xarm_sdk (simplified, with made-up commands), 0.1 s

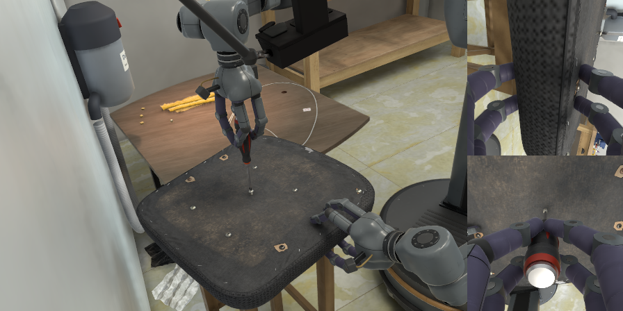R 679 -324 374, 0 0 -100, -17 -99 0, 0, tips 23 -10 175, 22 8 174, -22 7 174, -22 -10 175. L 648 -111 167, -11 -90 -42, -4 -42 91, 63, tips 22 46 175, 22 -37 175, -22 -36 175, -22 45 175. Camera 1243 319 873, -53 -65 -54, -71 69 -14
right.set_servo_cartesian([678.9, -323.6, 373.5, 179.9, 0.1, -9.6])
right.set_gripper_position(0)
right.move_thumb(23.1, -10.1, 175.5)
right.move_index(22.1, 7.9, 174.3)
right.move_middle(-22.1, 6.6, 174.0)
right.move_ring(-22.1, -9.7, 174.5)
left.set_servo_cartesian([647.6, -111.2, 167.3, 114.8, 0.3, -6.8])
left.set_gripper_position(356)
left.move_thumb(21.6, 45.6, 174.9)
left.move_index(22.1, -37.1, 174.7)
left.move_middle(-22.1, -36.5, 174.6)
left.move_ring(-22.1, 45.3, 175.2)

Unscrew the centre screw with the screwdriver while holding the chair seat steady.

right.set_servo_cartesian([679.0, -323.6, 373.3, 179.9, 0.1, -34.6])
right.move_thumb(22.1, 0.0, 171.1)
right.move_index(23.1, -8.0, 166.5)
right.move_middle(-21.1, -6.7, 166.8)
right.move_ring(-21.1, 7.1, 166.6)
left.set_servo_cartesian([647.4, -111.2, 165.6, 116.0, 0.0, -7.1])
left.set_gripper_position(275)
left.move_thumb(21.7, 14.6, 166.1)
left.move_index(24.1, 5.8, 157.7)
left.move_middle(-20.1, 7.5, 154.7)
left.move_ring(-20.1, -2.7, 161.2)
